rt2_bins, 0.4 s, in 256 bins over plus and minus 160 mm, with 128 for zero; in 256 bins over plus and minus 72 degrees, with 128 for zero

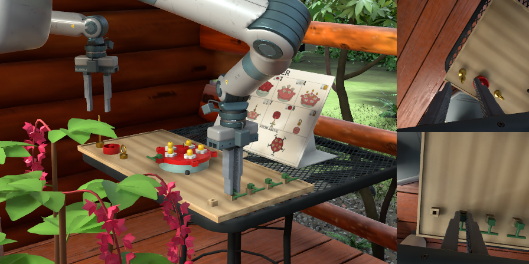R 386 -446 772, 0 -1 -100, 92 -38 0, 13. L 571 131 876, 0 0 -100, 31 -95 0, 49. Camera -816 -1031 1292, 84 48 -27, 50 -87 0

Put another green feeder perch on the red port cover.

0 128 129 142 128 128 128 254 128 128 128 128 128 128 157
